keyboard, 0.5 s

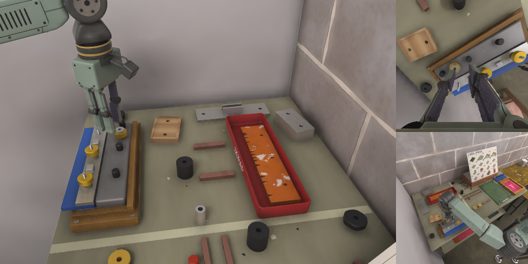R -198 376 573, 0 100 0, -40 0 -92, 29. Base. Camera 484, -2 59 81, 100 3 0

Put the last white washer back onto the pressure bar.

> d9 f8 w13 q27
